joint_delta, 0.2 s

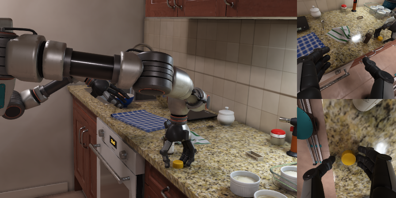R joints 84 36 -111 62 -83 67 -144, 647 -301 20, 0 0 -100, 98 -19 0, 54, tips 0 -39 145, 23 37 146, 0 33 146, -23 36 146. L joints 34 19 -23 98 -133 69 -106, 660 61 164, 57 -57 -59, -70 -71 0, 84, tips 0 52 145, 23 -50 146, 0 -50 146, -23 -50 147. Torso joints 815. Camera -191 -1120 511, 63 74 -22, 77 -64 3

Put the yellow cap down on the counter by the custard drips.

R526527499557476488540501t500501500i500499500m500502500r500500500 L499501500503499501502501t500500500i500500500m500499500r500501500
